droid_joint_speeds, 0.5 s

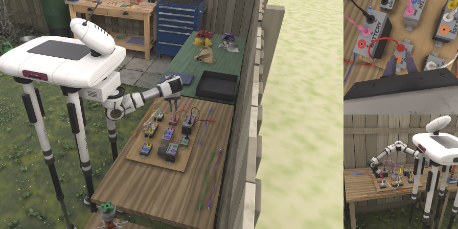R joints -35 104 -115 87 103 -101 -5, 460 441 905, 29 -48 -83, -86 -52 0, 26. Torso joints 667. Base. Camera 868 -1113 1984, -21 79 -57, 96 29 4

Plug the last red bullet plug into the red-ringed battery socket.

[0.53, 0.09, 0.38, 0.42, 0.02, 0.48, -0.03, 0.77, 0.000, 0.000, 0.000, 0.000]
